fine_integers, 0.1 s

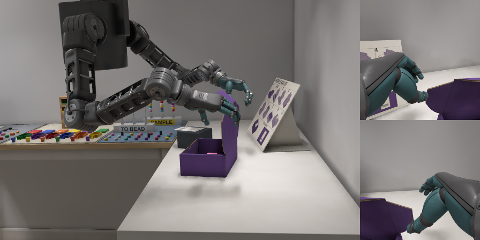R 561 -409 207, 27 58 -76, 96 -20 19, 83, tips 15 -3 125, 21 96 125, 4 96 125, -12 96 121. L 580 -25 208, 22 -61 -76, -98 -11 -19, 32, tips 15 -23 125, 21 -71 125, 4 -70 125, -13 -71 121. Base. Camera 738 -1619 422, -24 96 -17, 97 24 -5
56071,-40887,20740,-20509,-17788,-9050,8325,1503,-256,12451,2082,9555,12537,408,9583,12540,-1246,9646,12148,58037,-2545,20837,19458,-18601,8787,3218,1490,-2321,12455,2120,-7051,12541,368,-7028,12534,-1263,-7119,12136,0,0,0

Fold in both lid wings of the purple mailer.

56193,-39896,19967,-20509,-17791,-9046,5922,1501,899,12447,2081,8297,12542,409,8281,12543,-1245,8340,12152,58043,-3530,20063,19451,-18612,8787,1937,1540,-3062,12355,2120,-6656,12491,368,-6829,12484,-1263,-6827,12136,18,4,1
